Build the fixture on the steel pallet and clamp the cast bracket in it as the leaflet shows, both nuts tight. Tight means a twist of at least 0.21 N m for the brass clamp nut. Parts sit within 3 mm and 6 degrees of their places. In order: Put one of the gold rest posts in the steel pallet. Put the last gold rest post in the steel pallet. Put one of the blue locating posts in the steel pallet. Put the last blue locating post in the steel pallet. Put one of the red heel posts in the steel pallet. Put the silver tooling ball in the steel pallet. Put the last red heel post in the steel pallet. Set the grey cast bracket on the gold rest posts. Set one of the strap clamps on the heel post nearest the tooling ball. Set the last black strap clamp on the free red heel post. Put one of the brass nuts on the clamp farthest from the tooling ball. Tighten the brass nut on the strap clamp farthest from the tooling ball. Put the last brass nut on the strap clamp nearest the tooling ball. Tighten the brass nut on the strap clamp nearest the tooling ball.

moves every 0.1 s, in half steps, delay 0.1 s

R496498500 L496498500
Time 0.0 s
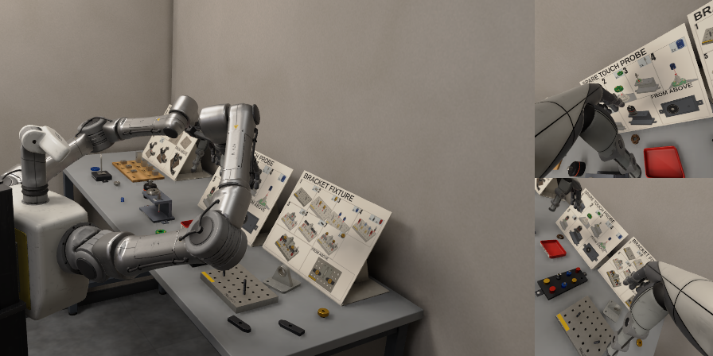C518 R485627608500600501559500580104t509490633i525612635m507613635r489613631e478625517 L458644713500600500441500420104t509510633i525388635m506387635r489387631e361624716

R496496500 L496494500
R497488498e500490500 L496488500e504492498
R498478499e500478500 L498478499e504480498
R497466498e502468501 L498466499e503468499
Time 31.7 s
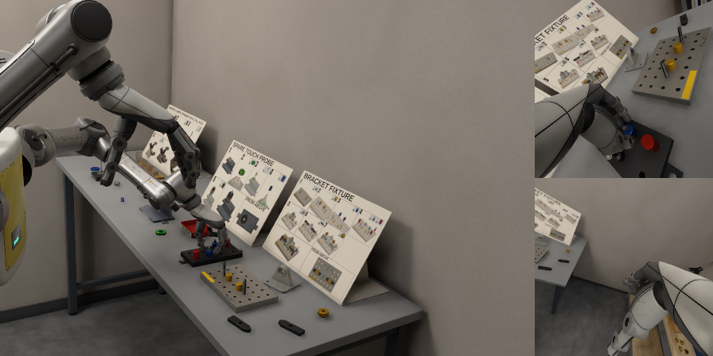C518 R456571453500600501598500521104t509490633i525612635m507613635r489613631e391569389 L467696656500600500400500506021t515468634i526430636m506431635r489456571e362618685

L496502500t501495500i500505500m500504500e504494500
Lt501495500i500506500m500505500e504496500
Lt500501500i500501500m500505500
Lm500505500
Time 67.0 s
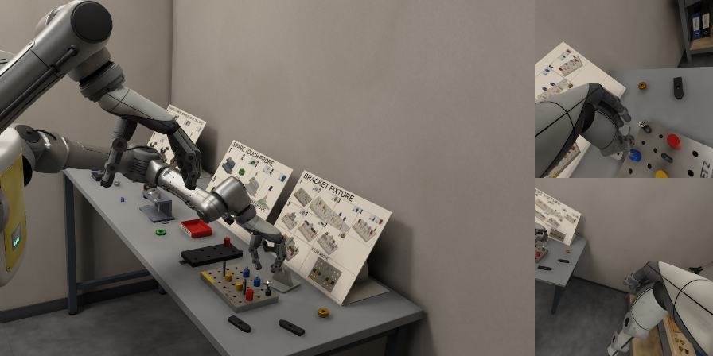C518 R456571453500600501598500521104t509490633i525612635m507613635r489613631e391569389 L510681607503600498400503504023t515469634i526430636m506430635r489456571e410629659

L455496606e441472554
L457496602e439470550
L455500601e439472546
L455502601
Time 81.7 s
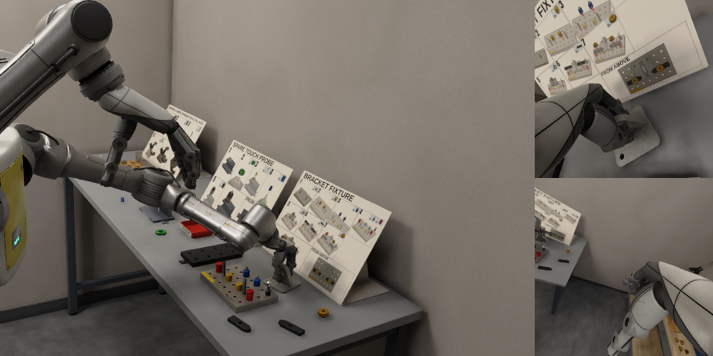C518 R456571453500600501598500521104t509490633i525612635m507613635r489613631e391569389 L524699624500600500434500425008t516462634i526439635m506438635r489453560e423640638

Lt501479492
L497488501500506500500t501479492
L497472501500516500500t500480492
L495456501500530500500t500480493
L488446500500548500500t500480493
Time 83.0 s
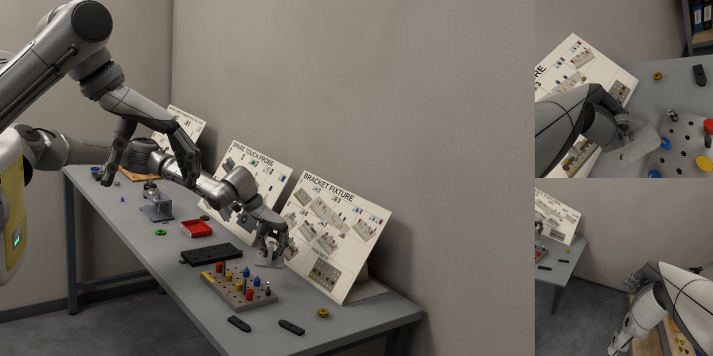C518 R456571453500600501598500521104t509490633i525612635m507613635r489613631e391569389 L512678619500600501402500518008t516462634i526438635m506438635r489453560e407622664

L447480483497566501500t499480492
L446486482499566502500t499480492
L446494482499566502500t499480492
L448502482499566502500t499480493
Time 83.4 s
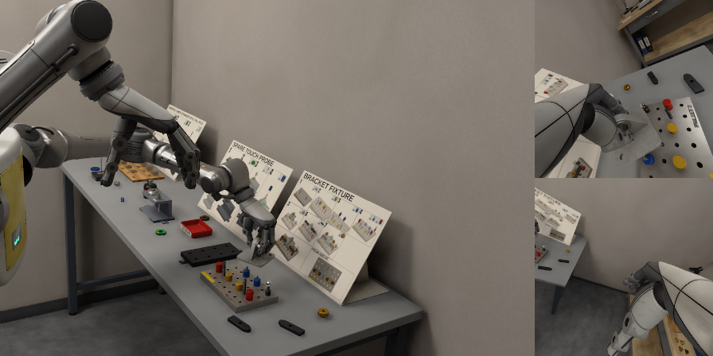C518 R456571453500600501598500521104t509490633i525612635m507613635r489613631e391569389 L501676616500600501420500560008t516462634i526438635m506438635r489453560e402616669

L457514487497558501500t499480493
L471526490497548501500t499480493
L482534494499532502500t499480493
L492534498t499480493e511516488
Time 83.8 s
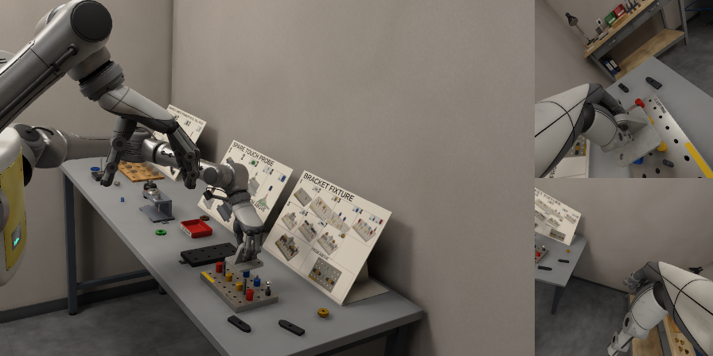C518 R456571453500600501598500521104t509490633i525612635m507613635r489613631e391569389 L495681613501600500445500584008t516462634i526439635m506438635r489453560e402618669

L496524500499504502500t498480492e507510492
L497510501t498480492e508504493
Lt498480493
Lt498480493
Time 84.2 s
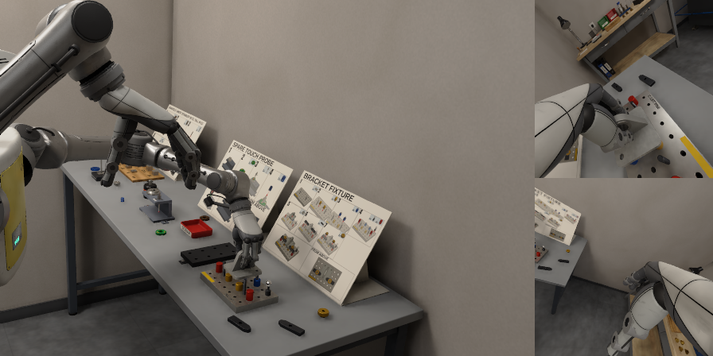C518 R456571453500600501598500521104t509490633i525612635m507613635r489613631e391569389 L495684613500600500447500585008t516462634i526438635m506438635r489453560e403619668

Lt498480493
Lt498480493
L498498499498498499500t498480492
L498500499t498480492
L497502501t498480493
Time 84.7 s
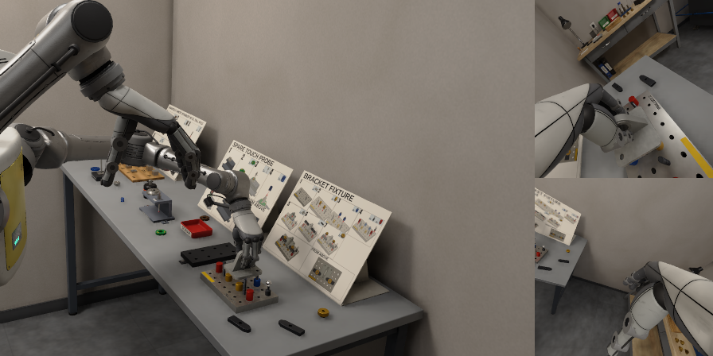C518 R456571453500600501598500521104t509490633i525612635m507613635r489613631e391569389 L495685613500600499446501584008t516462634i526438635m506438635r489453560e403620668

L497504501t497480493
L497504501t497480493
L497504501t497480493
L497504501t497480492
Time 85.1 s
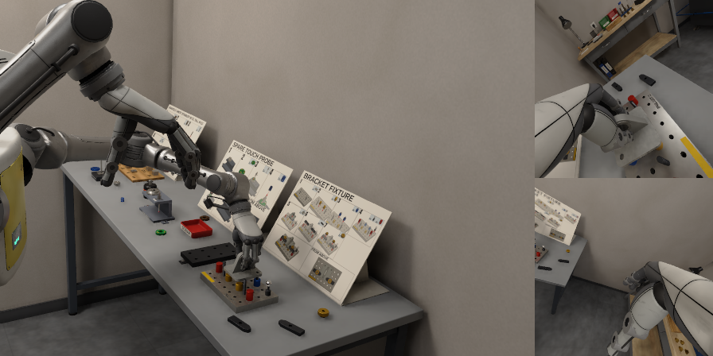C518 R456571453500600501598500521104t509490633i525612635m507613635r489613631e391569389 L495686613500600499446501584008t516462634i526439635m506438635r489453560e403620668

L497504501t497480492
L497506501t497480492
L497508501t497480493
L497510501t497480493
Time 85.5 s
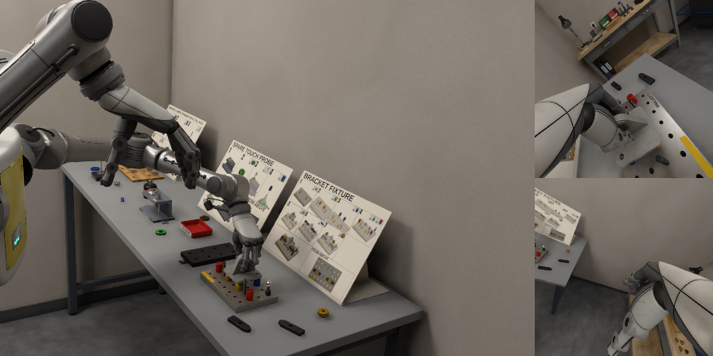C518 R456571453500600501598500521104t509490633i525612635m507613635r489613631e391569389 L495688613500600499446501584008t516462634i526439635m506438635r489453560e403621667

L497506501t497480493
Lt497480493
Lt496480493
Lt496480492
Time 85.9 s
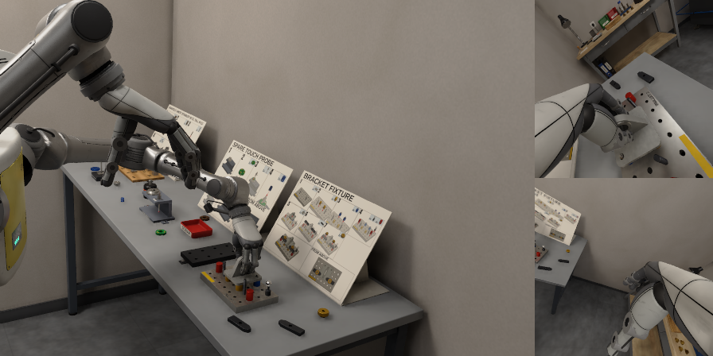C518 R456571453500600501598500521104t509490633i525612635m507613635r489613631e391569389 L495689613500600499446501584008t516462634i526439635m506438635r489453560e403622667

Lt496480492
L497498501t498490497i499505498m500504498
Lt500500501i500501500m500501500
Lt500501500i500499500m500499500
hold
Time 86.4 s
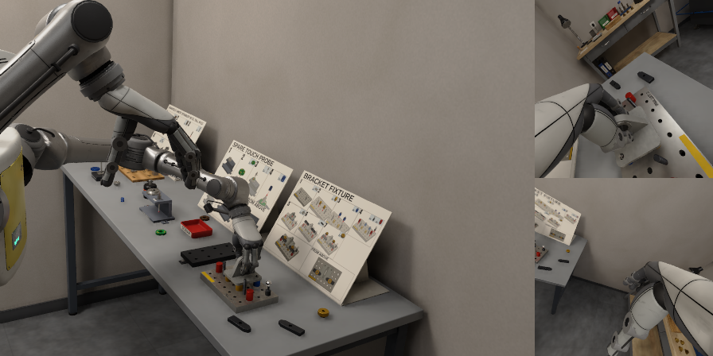C518 R456571453500600501598500521104t509490633i525612635m507613635r489613631e391569389 L495689613500600499446501584009t516463634i526438635m507438635r489453560e403622667

Lt500500499i500499499m500499499
Lt500501500i500499500m500499500
Lt499505500i500495500m500495500
Lt499508500i500491500m500492500r500502505
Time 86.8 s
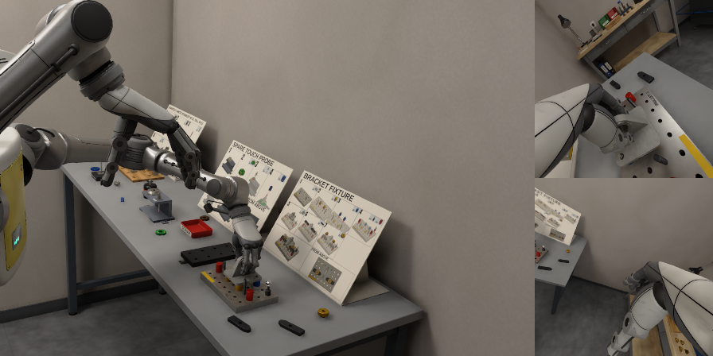C518 R456571453500600501598500521104t509490633i525612635m507613635r489613631e391569389 L495689613500600499446501584013t516465634i526436635m506436635r489453560e403622667

Lt499508500i500490500m500490500
Lr500501506
Lr500501506
Lr500501505
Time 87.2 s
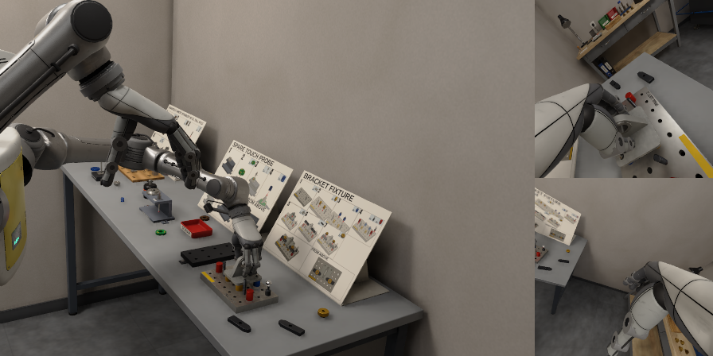C518 R456571453500600501598500521104t509490633i525612635m507613635r489613631e391569389 L495689613500600499446501584032t515473634i526426635m507425635r489455566e403622667

Lr500501504
hold
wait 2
L497490501
L497472501
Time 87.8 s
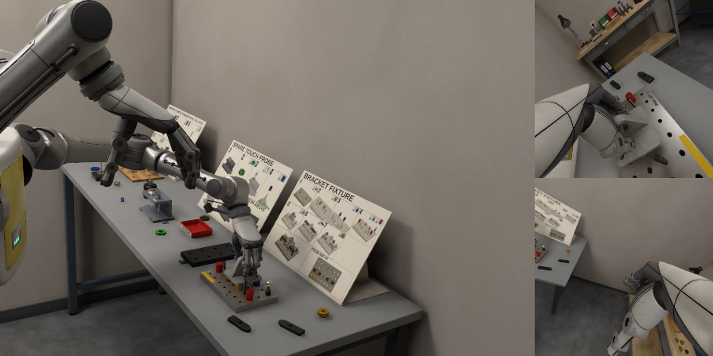C518 R456571453500600501598500521104t509490633i525612635m507613635r489613631e391569389 L495689613500600499446501584033t515474634i526425635m507425635r489456571e403622667

L498446499500498500500
L499420497500494500500
L510418483500478500500
L528442459500454500500
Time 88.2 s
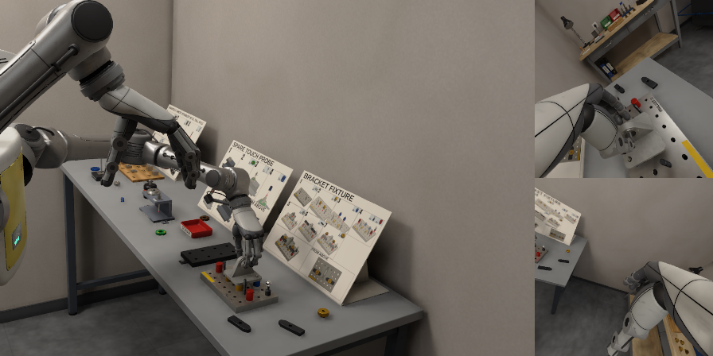C518 R456571453500600501598500521104t509490633i525612635m507613635r489613631e391569389 L495677613500600499443501582033t515474634i526425635m507425635r489456571e403615669

L543472437500436500500
L550488425500430500500
L551498421499430497500
L551506421502430497500
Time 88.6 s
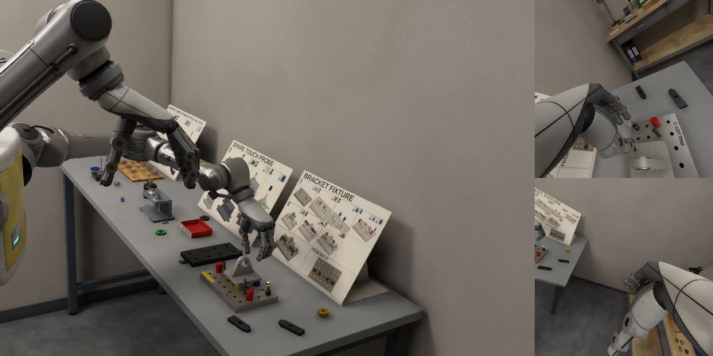C518 R456571453500600501598500521104t509490633i525612635m507613635r489613631e391569389 L505671600499600499413500550033t515474634i526425635m506425635r489456571e411617661

L549512424502428497500
L549518424501428498500
L549524424501430498500e569540389
L548530426501430498500e566532379
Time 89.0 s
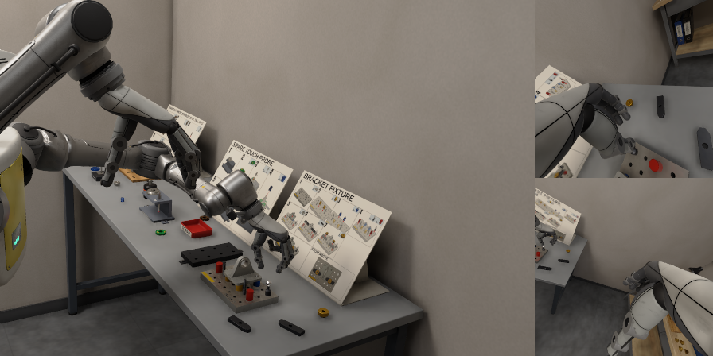C518 R456571453500600501598500521104t509490633i525612635m507613635r489613631e391569389 L514674586500600499400500507033t515474634i526425635m506425635r489456571e422624648

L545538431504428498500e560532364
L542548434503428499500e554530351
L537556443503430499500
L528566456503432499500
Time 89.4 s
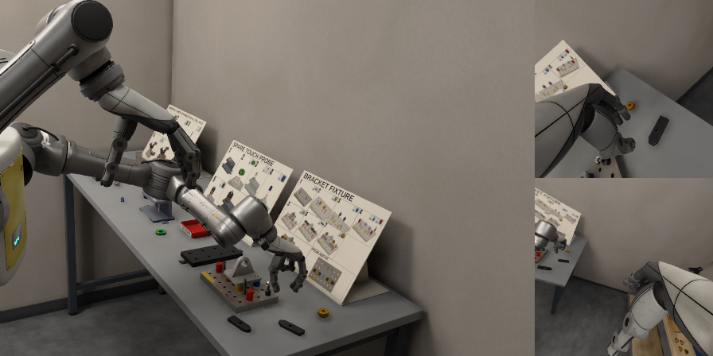C518 R456571453500600501598500521104t509490633i525612635m507613635r489613631e391569389 L526683570499600499412499452033t515474634i526425635m506425635r489456571e436631615

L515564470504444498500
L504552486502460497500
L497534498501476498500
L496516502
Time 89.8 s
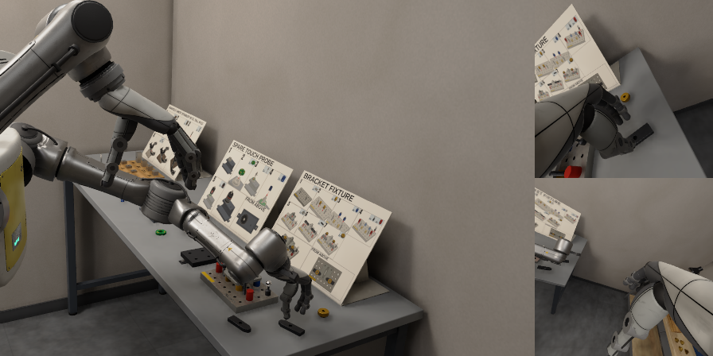C518 R456571453500600501598500521104t509490633i525612635m507613635r489613631e391569389 L529695565500600500435500424033t515474634i526425635m506425635r489456571e438636596

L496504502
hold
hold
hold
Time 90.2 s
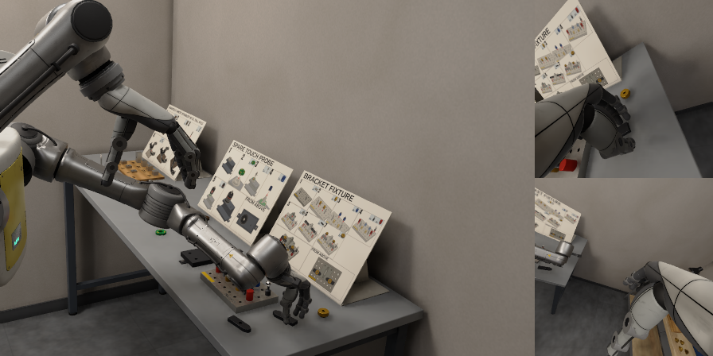C518 R456571453500600501598500521104t509490633i525612635m507613635r489613631e391569389 L529696565500600500436500423033t515474634i526425635m506425635r489456571e437637595

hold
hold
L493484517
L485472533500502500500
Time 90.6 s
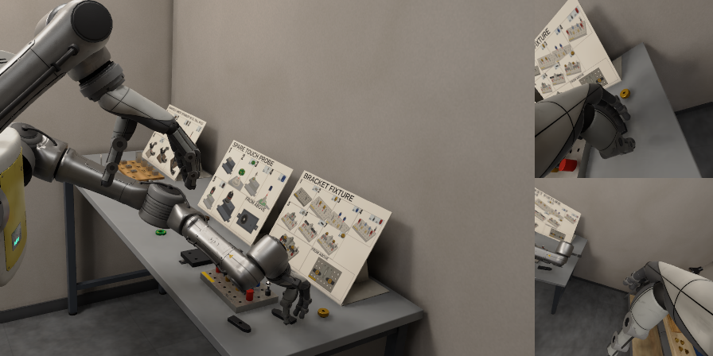C518 R456571453500600501598500521104t509490633i525612635m507613635r489613631e391569389 L529696565500600500436500423033t515474634i526425635m506425635r489456571e437637595

L478478554500504500500
L474498566e487506574
L478514554500502500500
L486520531500502500500
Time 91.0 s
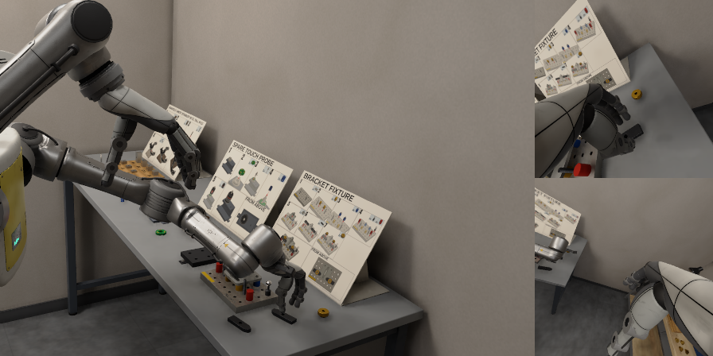C518 R456571453500600501598500521104t509490633i525612635m507613635r489613631e391569389 L525693576501600501435501424033t515474634i526425635m506425635r489456571e435638611

L493516512499502502500
hold
hold
hold
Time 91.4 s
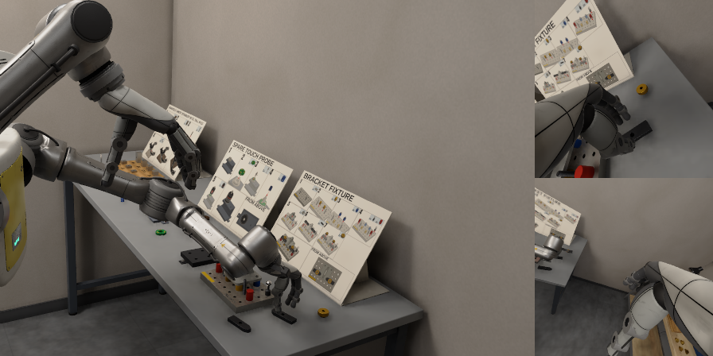C518 R456571453500600501598500521104t509490633i525612635m507613635r489613631e391569389 L524696578500600500434500425033t515474634i526425635m506425635r489456571e434639612

hold
hold
hold
L497496501
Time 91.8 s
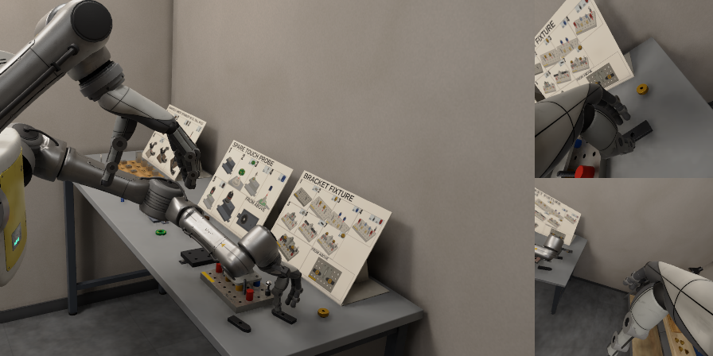C518 R456571453500600501598500521104t509490633i525612635m507613635r489613631e391569389 L524696578500600500434500425033t515474634i526425635m506425635r489456571e434639612

hold
hold
hold
L496512502
L496526502498498499500
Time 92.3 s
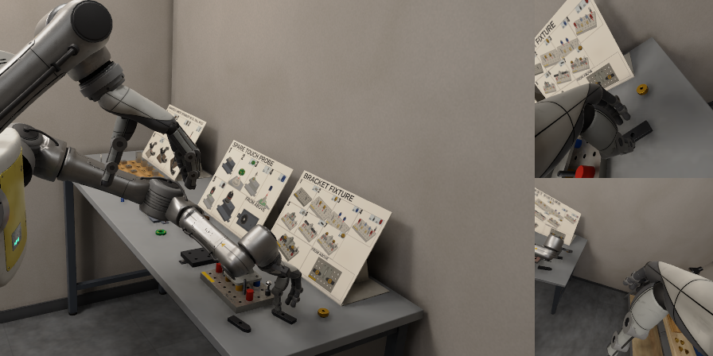C518 R456571453500600501598500521104t509490633i525612635m507613635r489613631e391569389 L524696578500600500434500425033t515474634i526425635m506425635r489456571e434639612

L497532501
L497526501
L496514502
L496504502
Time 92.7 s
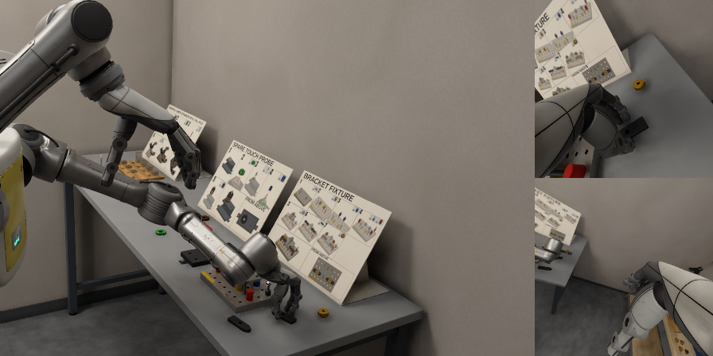C518 R456571453500600501598500521104t509490633i525612635m507613635r489613631e391569389 L524702578500600500434500424033t515474634i526425635m506425635r489456571e433642611

hold
hold
Lt500498500i500502500m500501500
Lt501495500i500505500m500504500
hold
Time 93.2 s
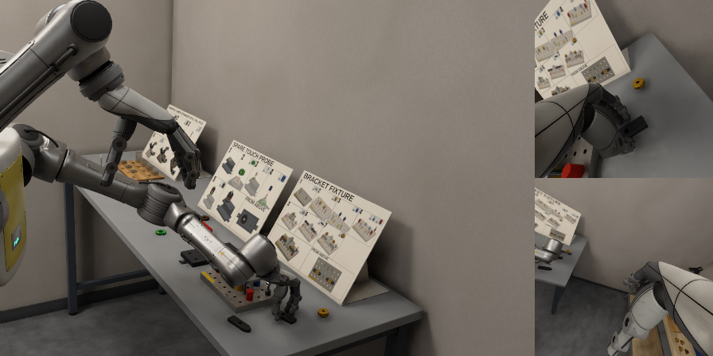C518 R456571453500600501598500521104t509490633i525612635m507613635r489613631e391569389 L524702578500600499434500424032t515474634i526426635m506425635r489456571e433642611

Lt501495500i500505500m500504500
Lt501495500i500505500m500504500
Lt501495500i500505500m500504500
Lt501494500i500505500m500504501
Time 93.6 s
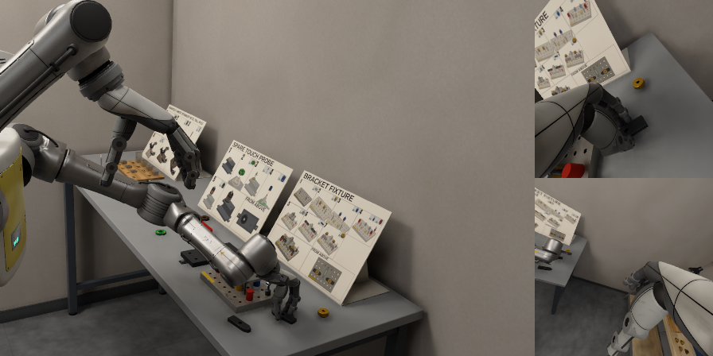C518 R456571453500600501598500521104t509490633i525612635m507613635r489613631e391569389 L524702578500600499434500425022t515470635i526433636m506431635r489456571e433642611

Lt501496500i499500500m500504501
Lt500498499m500505500
Lt501494499i499504499m500501499
Lt501489497i500506499m500503498r500500498
Lt502484496i500507498m500504497r500500497
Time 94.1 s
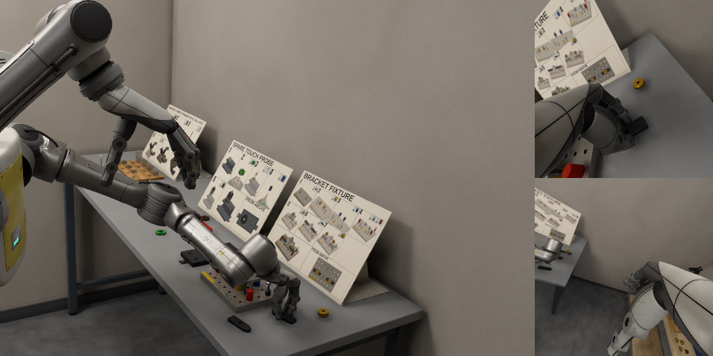C518 R456571453500600501598500521104t509490633i525612635m507613635r489613631e391569389 L524702578500600499434500424019t515470635i525435636m507434636r489456571e433642611

L497498501t502485496m500505498r500500497
L496480502501502498500t501485496i499507498r500500497
L493458505501506498500t501486496r500500497
L480434514500512500500t501486497r500500497e501470547
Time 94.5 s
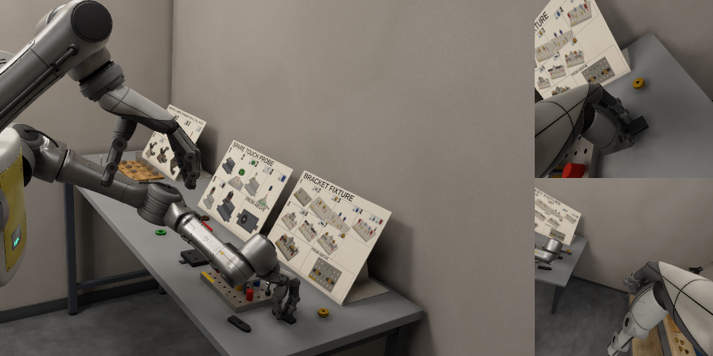C518 R456571453500600501598500521104t509490633i525612635m507613635r489613631e391569389 L524701578500600500434500425017t515468634i526435636m507434635r489456568e433642611

L464420523500516500500e492466569
L446424538500518500500t501487497r500499497e480474586
L434440547501520503500e470480591
L426458552501520503500e460486593
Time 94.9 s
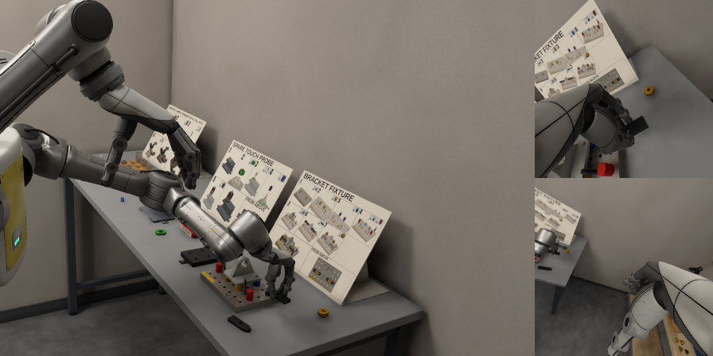C518 R456571453500600501598500521104t509490633i525612635m507613635r489613631e391569389 L518687582502600500427501432017t515468635i526435636m507433636r489456564e431636626

L425470554499518502500t502487496m500506497r500499497e452490590
L426486552499518502500
L434498547501516503500
L455514530501510503500
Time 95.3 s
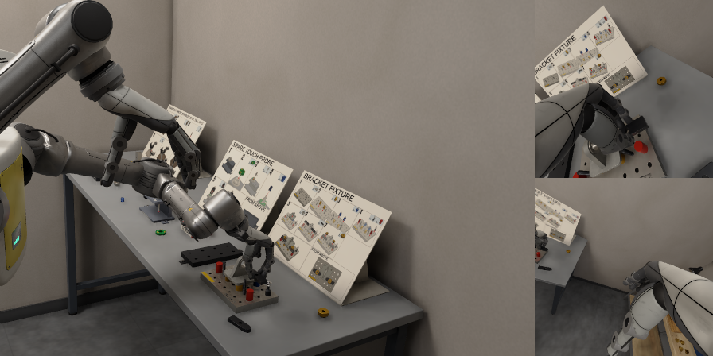C518 R456571453500600501598500521104t509490633i525612635m507613635r489613631e391569389 L503681592502600500418501443017t516468635i526435636m507434635r489454561e421634645

L478522515
L493518505499502502500
hold
hold
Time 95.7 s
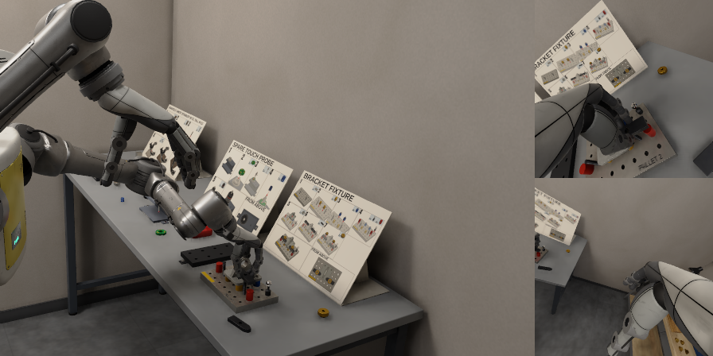C518 R456571453500600501598500521104t509490633i525612635m507613635r489613631e391569389 L497684596500600500415501447017t515468634i526435636m507434635r489454560e416636650

hold
L496496502500498500500
L498498503500492500500
L499498502498486499500
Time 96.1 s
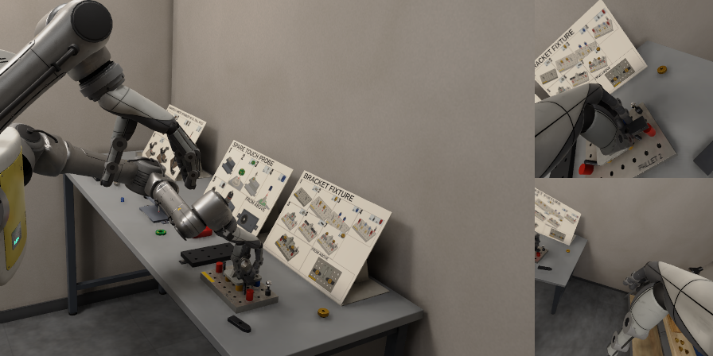C518 R456571453500600501598500521104t509490633i525612635m507613635r489613631e391569389 L497684597500600500416500446017t515468634i526435636m507434635r489454560e416637650

L499500502
L496502502500496500500i498508497m499505498r500499500
L496504502
L497504501
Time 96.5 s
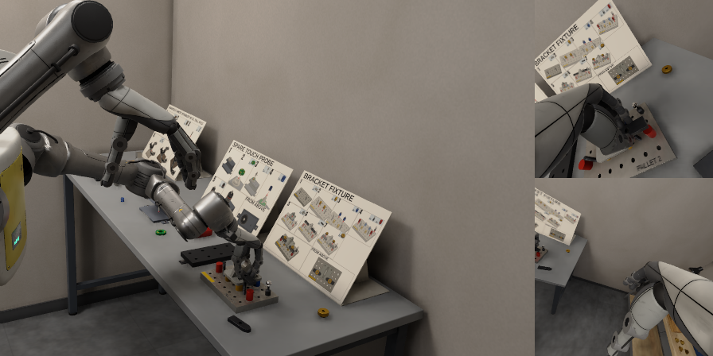C518 R456571453500600501598500521104t509490633i525612635m507613635r489613631e391569389 L497685597500600500419500441017t515468634i526435636m507434635r489454560e416637649

L497504501
L497504501
L497506501
L497508501
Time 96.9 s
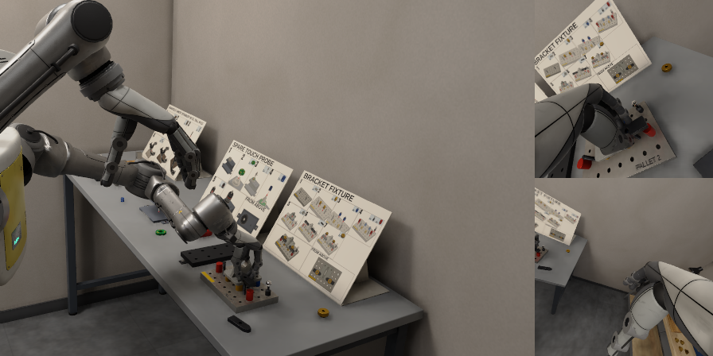C518 R456571453500600501598500521104t509490633i525612635m507613635r489613631e391569389 L497686597500600500419500441017t515468634i526435636m507434635r489453560e416638649

L499510502
L499510502
L496510502
L496510502
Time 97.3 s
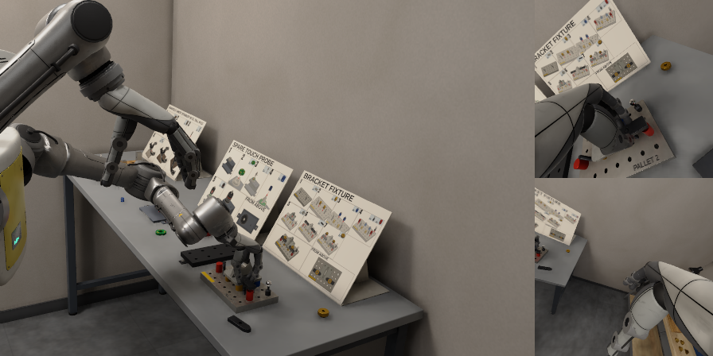C518 R456571453500600501598500521104t509490633i525612635m507613635r489613631e391569389 L497688597500600500419500441017t515468634i526435636m507434635r489453560e416639648

hold
hold
hold
L497498501t501493499i499504499m500503499
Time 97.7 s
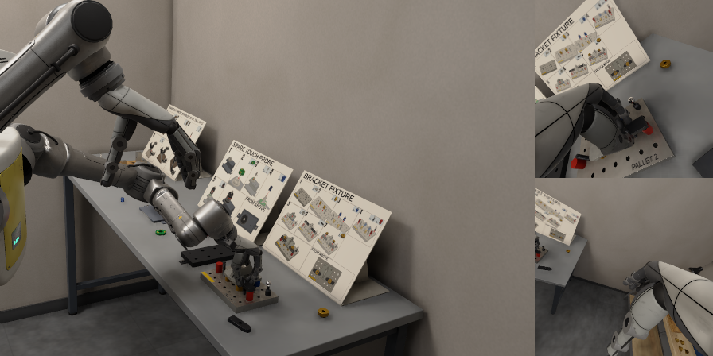C518 R456571453500600501598500521104t509490633i525612635m507613635r489613631e391569389 L497690597500600500419500441017t515468634i526435636m507434635r489453560e415640648

Lt500501500i500501500m500501500
Li500499500m500499500
hold
Lt500500499i500499500m500498500
Lt500501500i500499500
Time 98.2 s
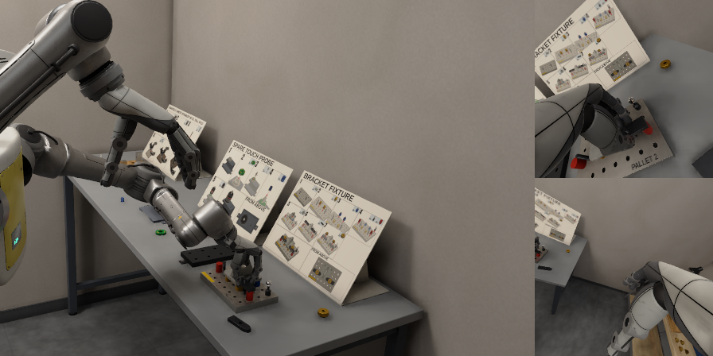C518 R456571453500600501598500521104t509490633i525612635m507613635r489613631e391569389 L497690597500600500419500441021t515470635i526433636m507432635r489453560e415640648

Lt499504500i500495500m500495500
Lt499506500i500491500m500493500r500502505
Lt499503500i500493500r500503507
Lr500503507
Lt500499500r500501506
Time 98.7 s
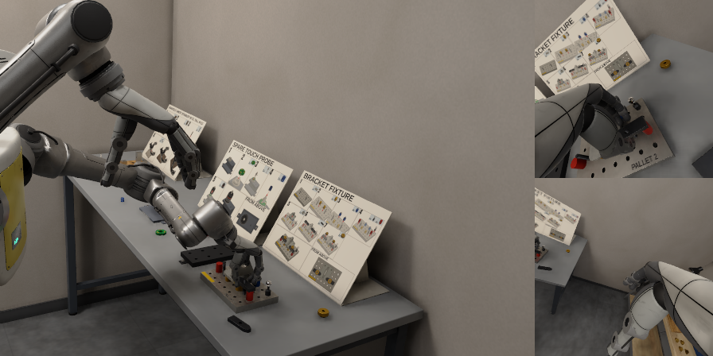C518 R456571453500600501598500521104t509490633i525612635m507613635r489613631e391569389 L497690597500600500419500441033t514475634i526426636m507426635r489456565e415640648

hold
L497490501e506488501
L497474501r500500501
L496460486500498500500
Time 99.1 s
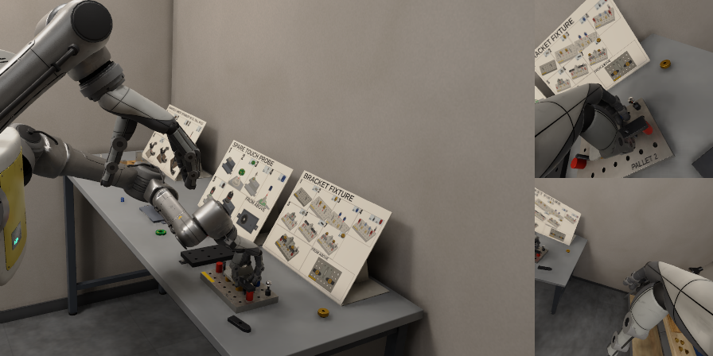C518 R456571453500600501598500521104t509490633i525612635m507613635r489613631e391569389 L497689597501600500419500441033t514474634i526425636m507425635r489457571e416638649

L495454460500494500500
L493464431500492500500
L492484414500492500500
L490508409500492500500e540512426
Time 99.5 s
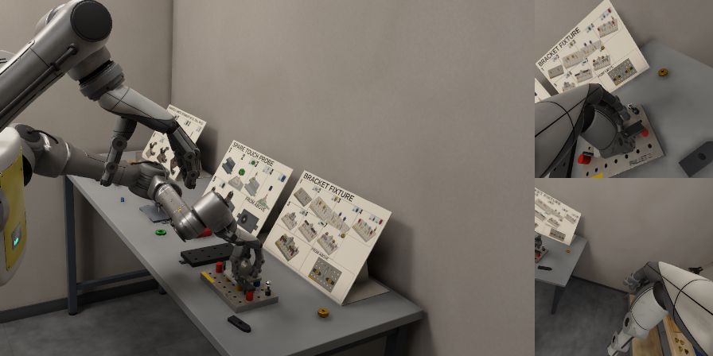C518 R456571453500600501598500521104t509490633i525612635m507613635r489613631e391569389 L496682589501600500421500438033t514474634i526425636m507425635r489457571e420637644

L492526410500490500500
L493540424500490500500
L492552442500492500500
L493552464
